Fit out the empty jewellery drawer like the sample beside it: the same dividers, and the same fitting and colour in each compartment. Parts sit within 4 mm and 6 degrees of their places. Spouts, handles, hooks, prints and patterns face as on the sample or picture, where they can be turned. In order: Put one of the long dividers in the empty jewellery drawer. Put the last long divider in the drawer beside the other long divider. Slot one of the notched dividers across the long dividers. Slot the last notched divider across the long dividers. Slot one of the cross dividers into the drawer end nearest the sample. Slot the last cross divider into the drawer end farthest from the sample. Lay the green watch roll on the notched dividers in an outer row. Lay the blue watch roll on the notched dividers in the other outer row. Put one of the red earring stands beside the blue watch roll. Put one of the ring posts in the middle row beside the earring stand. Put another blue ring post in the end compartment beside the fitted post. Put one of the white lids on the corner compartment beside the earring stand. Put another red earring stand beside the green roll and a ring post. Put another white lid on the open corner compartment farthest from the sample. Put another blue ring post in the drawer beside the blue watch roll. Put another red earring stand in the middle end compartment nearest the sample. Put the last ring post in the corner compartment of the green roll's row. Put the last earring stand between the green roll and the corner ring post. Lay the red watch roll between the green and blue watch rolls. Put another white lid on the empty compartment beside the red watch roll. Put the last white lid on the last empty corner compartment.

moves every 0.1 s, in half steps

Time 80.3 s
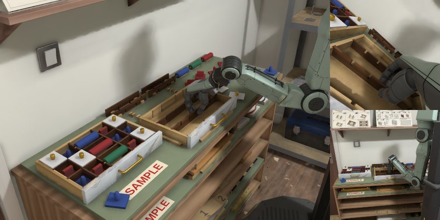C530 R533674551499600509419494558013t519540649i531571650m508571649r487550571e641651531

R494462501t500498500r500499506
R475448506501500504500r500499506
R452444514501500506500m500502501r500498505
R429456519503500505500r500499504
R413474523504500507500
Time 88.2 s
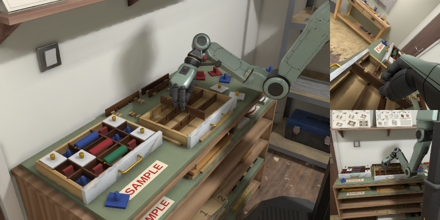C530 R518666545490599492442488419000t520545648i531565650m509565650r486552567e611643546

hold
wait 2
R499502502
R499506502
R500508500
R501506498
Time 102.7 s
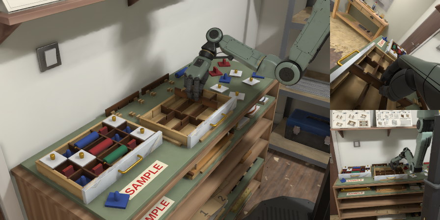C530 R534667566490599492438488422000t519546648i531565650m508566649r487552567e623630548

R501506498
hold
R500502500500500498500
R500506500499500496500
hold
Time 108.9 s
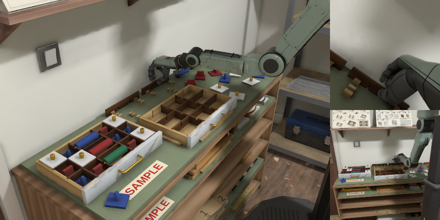C530 R490675624467591525427459554019t519537649i531575650m508575650r487548579e607623554

R500522500t500505500
R500512500t500505500i500495500m500495500
Rt500504500i500495500m500495500
R502500500t500504500i500495500m500495500
Rt500502500i500495500m500495500
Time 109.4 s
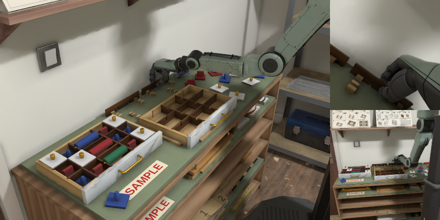C530 R490678624467591525427459554005t520544649i531567650m508568650r487548579e607623554

Ri499499500m500499500
Rt500506498i499498499m500499499r500500499
Rt501510497i499497498m500497498r500500497
Rt501511496i499495498m500496497r500500496
R500490500t501515494i498492497m499493496
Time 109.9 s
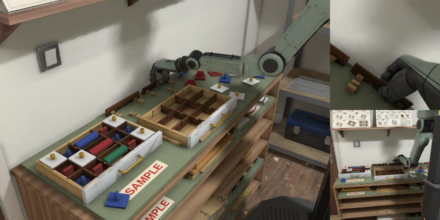C530 R490678624467591525427459554003t520545648i531567650m508567650r487548577e607623554

R498472500t502521492i498490496m499490495r500500497
R500450498500496500500i498490496r500500497
R502432491500486498500i498490496r500500497
R506428474497478497500r500501497
R511434450497470497500r500501497
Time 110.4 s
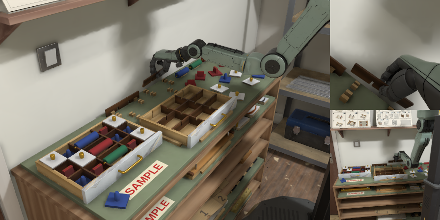C530 R491665621466592521422460548001t519546648i530566649m508566649r487548572e610624554

R515450433497466495500
R515470424497464495500r500501497
R515486424497464495500
R516496428497466495500
R514500431499466494500r500502499
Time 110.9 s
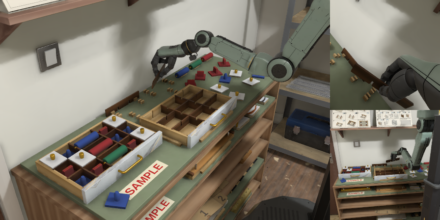C530 R495657603466593510409465523001t519546648i530566649m508566649r487550568e616627550

R514502431498464492500
R512500431498464492500
R511500434499464494500
R511502434499464494500
R513502435498466492500
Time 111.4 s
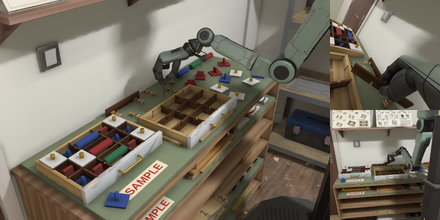C530 R499657582471596498405470489001t519546648i530566649m508566649r487552567e617628549

R513502435498466492500
R513500433499464494500
R512500431501464494500
R512500431501466494500
R512500429501466494500
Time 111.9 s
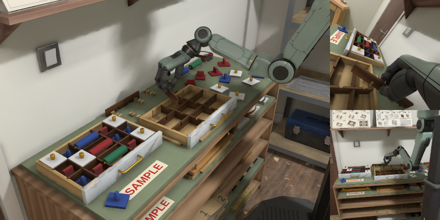C530 R503657563478597490412476458001t519546648i530566649m508566649r487552567e615627548

R511500427502466493500
R512502423502466493500
R515502418502466493500
R517506418503466495500
R516514420501470496500
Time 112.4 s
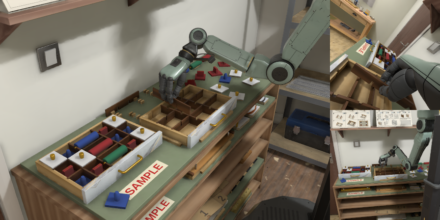C530 R508658542487598488429482431001t519546648i530566649m508566649r487552567e612627544

R512524438501476496500
R506532466501484498500
R502528489500492500500
hold
hold
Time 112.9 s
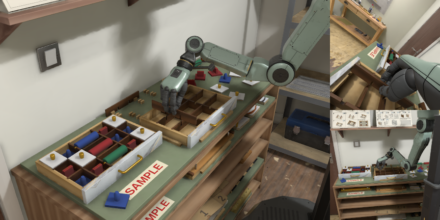C530 R509664533490599488439484423001t519546648i530566649m508566649r487552567e611627542

hold
hold
R500504498500496500500
R500508498500494502500
R500510500
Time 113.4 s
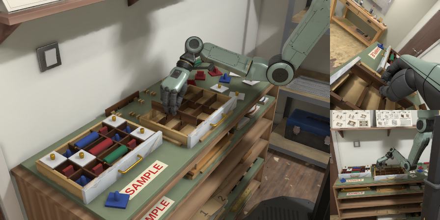C530 R509665533489599488441484421001t519546648i530566649m508566649r487552567e611627542

R500510500500498502500
hold
hold
hold
R501502498
R501504498
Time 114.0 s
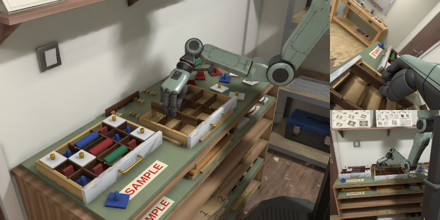C530 R509666533489599488442483421001t519546648i530566649m508566649r487552567e611627542

R500506500
R500508500
R500506500500502500500
R502504500
R502504500500500498500
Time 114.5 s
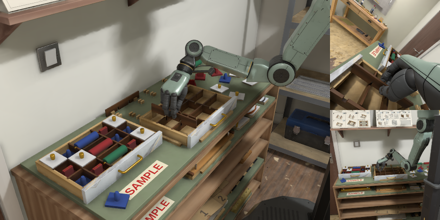C530 R510668532489599488441483421001t519546648i530566649m508566649r487552567e612627542

R500504500499500496500
R498504500
hold
hold
hold
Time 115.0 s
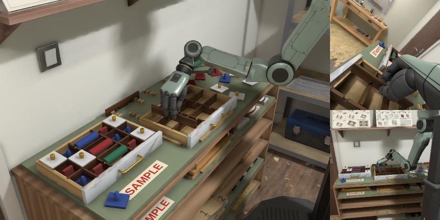C530 R509669533490599487441484421001t519546648i530565649m508566649r487552567e611627542

R500508500498500500500
R500518500
R500524502
R500528500
R500528500500498500500
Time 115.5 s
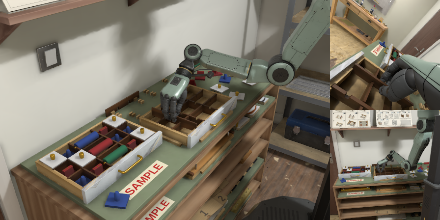C530 R509673533490599486441483421000t519546648i530565649m508566649r487552567e611627542

R500526500
R500520500
R502514500
R500510500
R500510500t501516494i499494497m499494497
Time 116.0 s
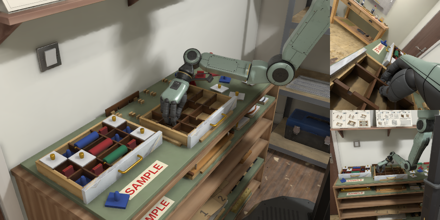C530 R509677533490599486441483421000t519546648i530565649m508566649r487552567e611627542

R500504500t500505498i500498499m500498499
R500500500t500499500i500501500m501500500
R500498500m501500500
Rt500499500m500501500
Ri500501500
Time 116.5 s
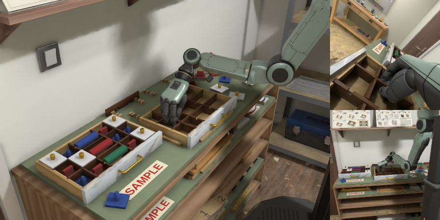C530 R509677533490599486441483421004t519544648i530567649m509567649r487552567e611627542

Rt500497500i500503500m499503500
Rt500496500i500504500m499504500
Rt500497500m500503500r500500501
R500496500r500498505
R500478500t500497500i500504500m500504500r500497508
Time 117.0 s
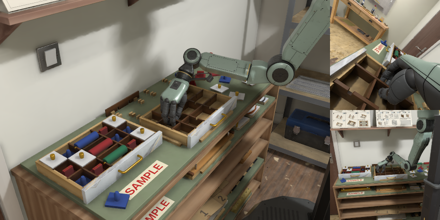C530 R509676533490599486441483421012t519540648i530571650m508571649r487551569e611627542

R495458503r500497508
R478442518r500499506
R458438533498502500500r500500504
R445452544498512500500
R440474549497524503500
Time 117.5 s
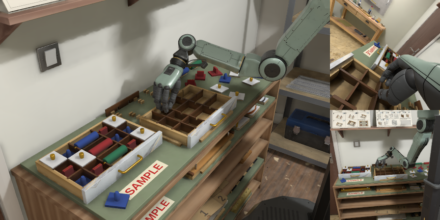C530 R501663539489598486438483423018t519538648i530575650m508575649r487549579e603623546

R445488544497532505500r500500501
R454494538497534505500
R460498532497536505500
R462500532498538507500
R464500529498538507500
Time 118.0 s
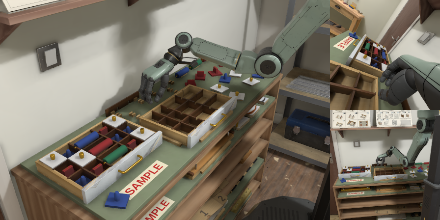C530 R488661550481597487418477448018t519538648i530575650m508575649r487549580e601621548

R465502527499536506500
R467502524499536506500
R467500526500538508500
R467500526500538508500
R467500524499536506500
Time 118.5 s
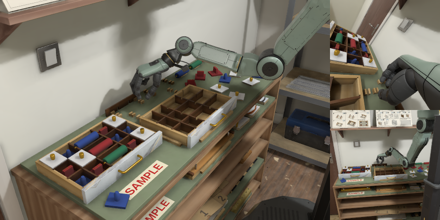C530 R478661558473596493406472479018t519538648i530575650m508575649r487549580e602622546

R467500524499536506500
R467500524502538508500
R466502522502538508500
R466502522502538508500
R465502525504538507500
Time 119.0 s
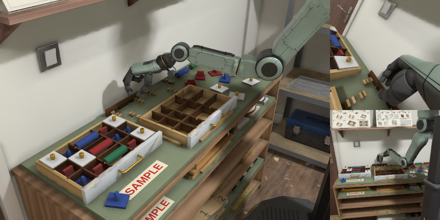C530 R468661565467594504407467513018t519538648i530575650m508575649r487549580e599621543

R463506527503536505500
R463508525503534505500
R465512525503534505500
R468518520503532505500
R470526520503530505500
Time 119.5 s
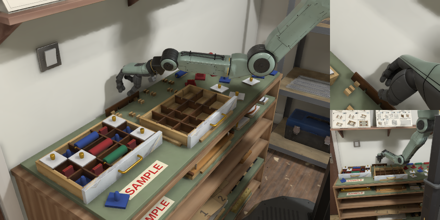C530 R458663573466593516417462541018t519538648i530575650m508575649r487549580e589615541

R475532514505526505500
R483534508505520503500
R494530501502514501500
R500516500500508502500
R500502500
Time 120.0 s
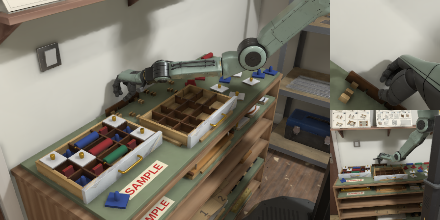C530 R454671576467591524426459554018t519538648i530575650m508575649r487549580e581609539

hold
hold
R502508500
R504516501
R504522501
